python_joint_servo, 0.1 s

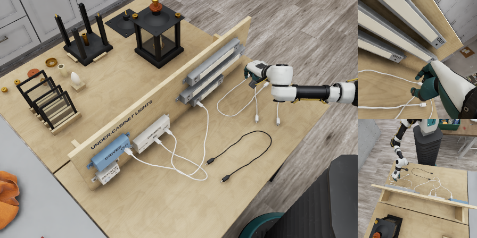R joints -11 48 106 -1 -72 69, 401 -537 101, 9 -20 -97, 62 -75 22, 13, tips 15 27 125, 15 67 126, 7 44 74, -10 41 66, -22 39 60. Torso joints 428. Base. Camera 496 376 1058, 13 -55 -82, -97 -23 0
arm.servo_j([-0.189, 0.829, 1.858, -0.013, -1.261, 1.209])
arm.gripper.move(0.013)
arm.move_thumb(0.015, 0.027, 0.125)
arm.move_index(0.015, 0.067, 0.126)
arm.move_middle(0.007, 0.044, 0.074)
arm.move_ring(-0.010, 0.041, 0.066)
arm.move_little(-0.022, 0.039, 0.060)
torso.move(0.428)
base.move(0.000, 0.000, 0.000)

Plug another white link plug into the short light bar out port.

arm.servo_j([-0.172, 0.805, 1.792, -0.088, -1.212, 0.949])
arm.move_thumb(0.015, 0.027, 0.124)
arm.move_index(0.015, 0.067, 0.125)
arm.move_middle(0.006, 0.044, 0.074)
arm.move_little(-0.021, 0.039, 0.060)
